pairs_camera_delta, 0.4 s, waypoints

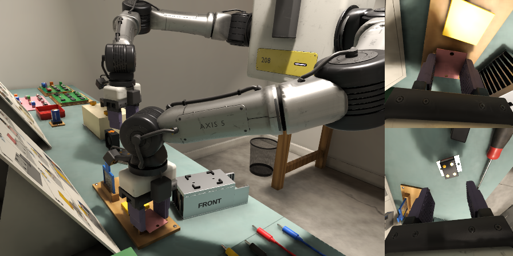R -192 -19 773, -3 94 33, 47 -28 84, 56. L -82 168 528, -3 94 34, 71 -22 67, 43. Camera 368, 3 -94 -34

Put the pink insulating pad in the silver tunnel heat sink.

R: position x=+0 y=+0 z=+0 | L: position x=+15 y=-49 z=-7 rotation rx=+0.2 ry=-8.3 rz=-2.8 grip=-4
